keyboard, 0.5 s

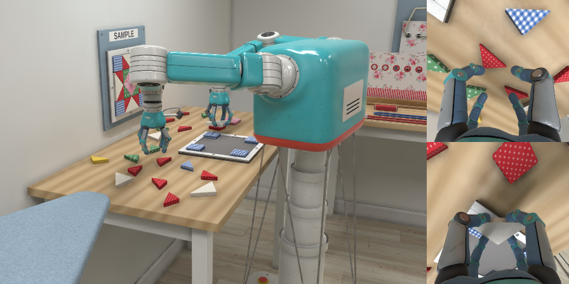R 27 478 1738, 1 100 0, 89 -1 -45, 44, tips 0 -26 121, 26 0 121, 0 31 122, -31 0 122. L -188 473 1397, 0 100 1, 87 0 -50, 61, tips 0 38 123, 38 0 123, 0 -37 123, -38 0 123. Base. Camera 535, 0 31 95, 100 -1 0

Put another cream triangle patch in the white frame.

R> d41 f10 s66 e32 x15 thumb -1 0 0 index 0 1 1 ring 0 0 1 L> a73 f14 s116 e3 x1
